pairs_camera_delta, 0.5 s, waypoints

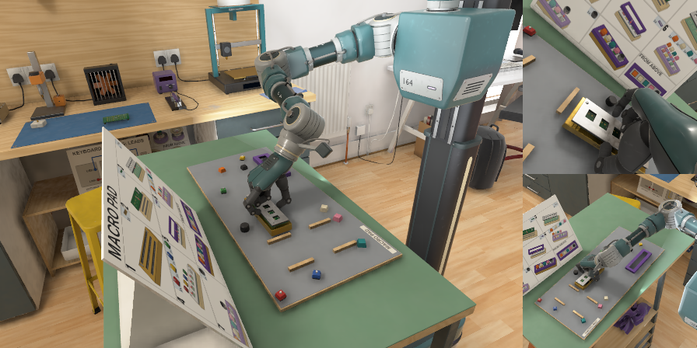R 17 90 803, 3 89 45, -88 24 -41, 27, tips 16 18 106, 17 76 107, 7 45 64, -10 42 57, -22 41 52. Base. Camera 501, -6 -87 -49

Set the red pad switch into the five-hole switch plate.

position x=+0 y=-6 z=-25 rotation rx=-1.7 ry=-0.3 rz=-1.3 grip=-7 thumb thumb_x=+1 thumb_y=+4 thumb_z=+0 index index_x=+0 index_y=-6 index_z=+1 middle middle_x=+0 middle_y=-1 middle_z=+10 ring ring_x=+0 ring_y=-1 ring_z=+9 little little_x=+1 little_y=-2 little_z=+8 | base forward=+0 left=+0 turn_left=+0.0
